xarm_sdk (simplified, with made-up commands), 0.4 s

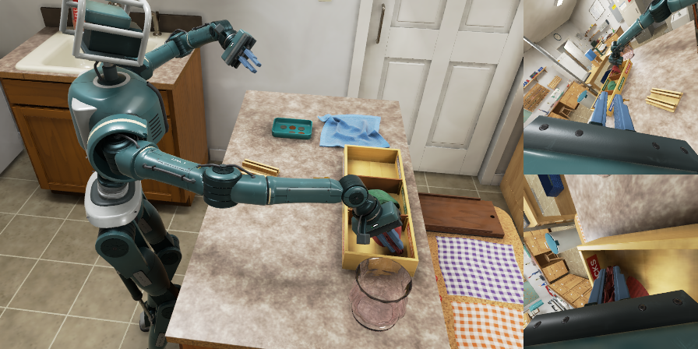R 692 -537 49, 58 -21 -79, -74 27 -62, 12. L 451 48 286, 37 -90 -23, -61 -4 -79, 13. Base. Camera 187 -1239 900, 17 76 -62, 98 -21 1
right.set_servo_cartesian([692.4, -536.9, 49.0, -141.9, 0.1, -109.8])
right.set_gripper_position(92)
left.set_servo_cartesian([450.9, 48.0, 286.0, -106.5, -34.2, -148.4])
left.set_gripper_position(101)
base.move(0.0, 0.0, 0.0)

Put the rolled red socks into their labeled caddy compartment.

right.set_servo_cartesian([681.4, -533.2, 39.0, -141.8, 0.1, -109.3])
right.set_gripper_position(382)
left.set_servo_cartesian([450.5, 47.9, 286.2, -106.5, -34.1, -148.5])
base.move(0.0, -0.1, 0.0)
